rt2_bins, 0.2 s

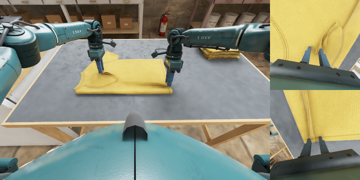R 482 -171 866, -33 0 -94, 94 0 -33, 26. L 578 191 864, -24 0 -97, -97 -1 24, 26. Base. Head 0 52. Camera 105 0 1281, 62 0 -79, 0 -100 0

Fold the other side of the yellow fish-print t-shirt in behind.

0 134 128 128 128 118 128 195 134 128 128 128 119 128 194 128 128 128 128 128
